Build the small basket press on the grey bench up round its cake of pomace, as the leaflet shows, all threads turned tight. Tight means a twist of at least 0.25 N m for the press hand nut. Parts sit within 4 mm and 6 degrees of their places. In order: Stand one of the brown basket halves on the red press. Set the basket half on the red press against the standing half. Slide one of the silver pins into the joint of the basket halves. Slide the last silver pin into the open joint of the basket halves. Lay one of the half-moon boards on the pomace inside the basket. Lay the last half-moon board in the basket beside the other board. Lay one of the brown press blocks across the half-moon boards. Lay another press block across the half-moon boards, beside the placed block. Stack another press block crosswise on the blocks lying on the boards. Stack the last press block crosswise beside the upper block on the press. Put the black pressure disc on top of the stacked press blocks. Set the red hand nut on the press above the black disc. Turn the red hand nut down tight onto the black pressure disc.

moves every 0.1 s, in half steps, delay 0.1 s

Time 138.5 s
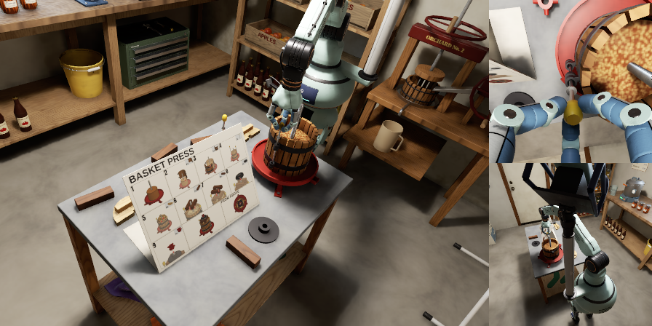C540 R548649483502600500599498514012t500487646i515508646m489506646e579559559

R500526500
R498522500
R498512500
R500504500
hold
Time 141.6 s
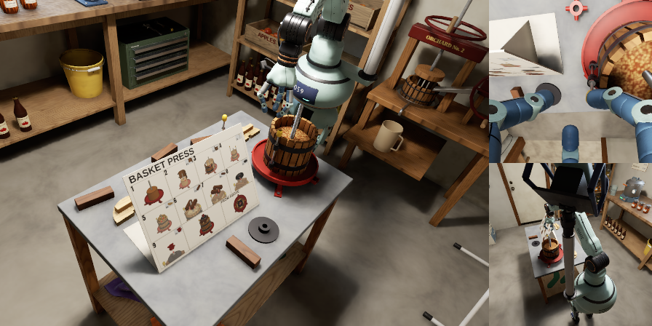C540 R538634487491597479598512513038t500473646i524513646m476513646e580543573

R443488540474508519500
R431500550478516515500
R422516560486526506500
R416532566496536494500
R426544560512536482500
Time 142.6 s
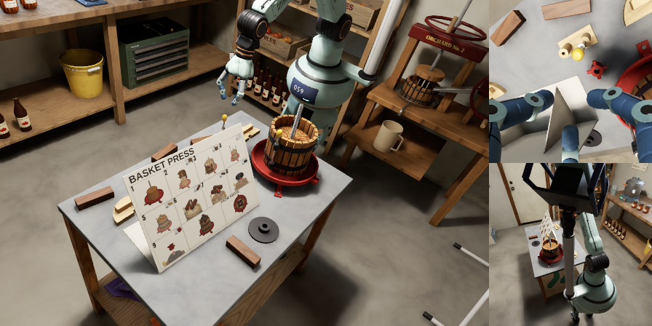C540 R505648514489598487598509480038t500473646i524513646m476513646e565547579

R488554516516500488500
R494546510508500496500
R498526506
hold
hold
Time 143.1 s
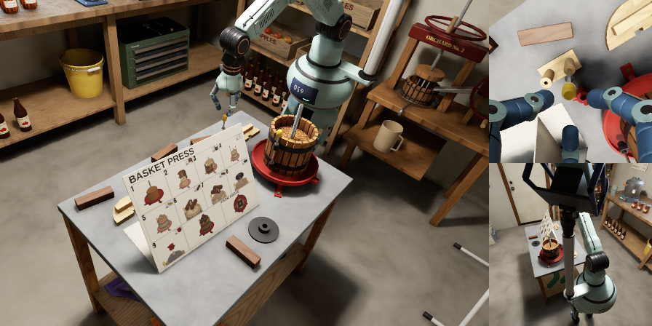C540 R503661518500600500598500480038t500473646i524513646m476513646e557559574

hold
R500516498
R498530498
R498534500
R498532500
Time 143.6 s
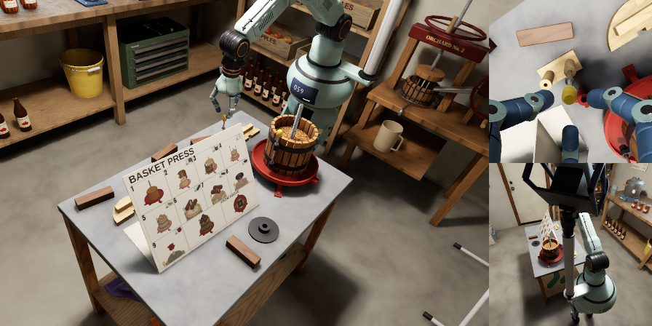C540 R502664518500600500598500480038t500473646i524513646m476513646e556561573

R500528500
R500524500
R500514500
R500504500
hold
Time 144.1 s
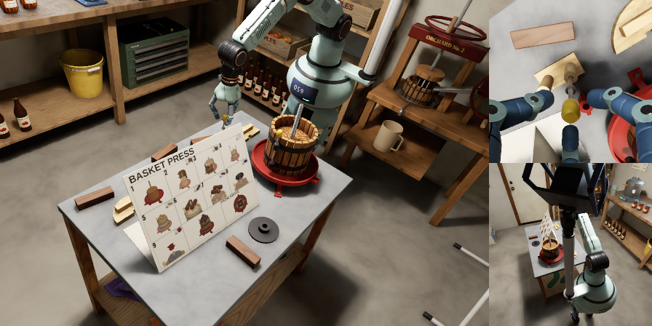C540 R502671518500600500598500480038t500473646i524513646m476513646e554564571

hold
Rt500504500i497499500m504498500
hold
Rt500504500i497499500
Rt500504500i497498500m504498500
Rt500504500i497498500m504498500
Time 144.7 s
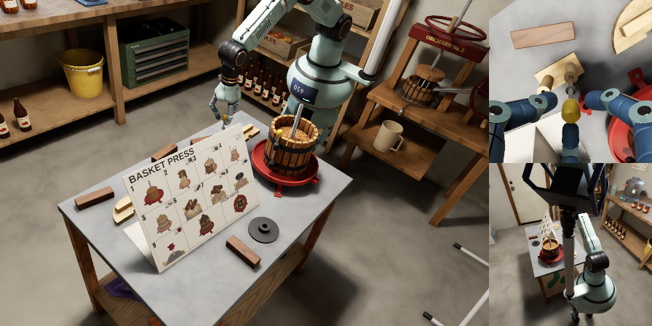C540 R502671518500600500598500480031t500477646i521512646m480512646e555564571

Rt500504500m504498500
Rt500504500i497498500m504498500
Rt500504500i497498500m504498500
Rt500504500i497498500m504498500
Rt500504500i497498500m504497500
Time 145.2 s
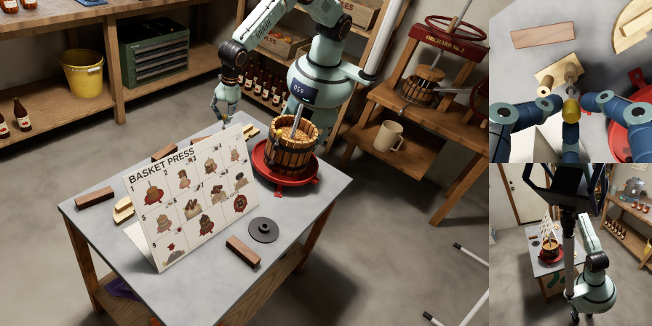C540 R502671518500600500598500480019t500484646i517509646m485509646e555564572

Rt500504500i497498500m504497500
Rt500499500i501501500m504497500
Rt500502499i497498499m503498498
Rt500507496i490495495m509495494
Rt500510495i487493493m510495493
Ri488493494m509495495
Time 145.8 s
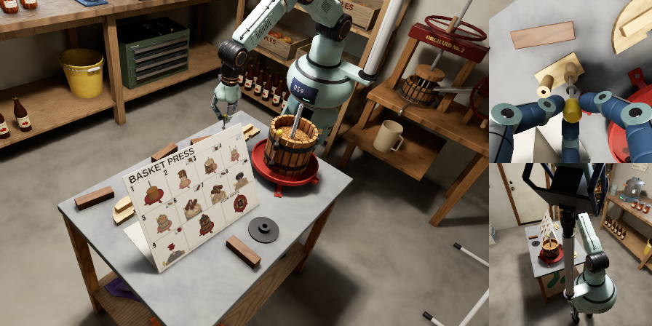C540 R502671518500600500598500480014t500486646i516509646m489506646e555564572

hold
hold
R500474500i490493494
R500448500
R500438500
R500438500
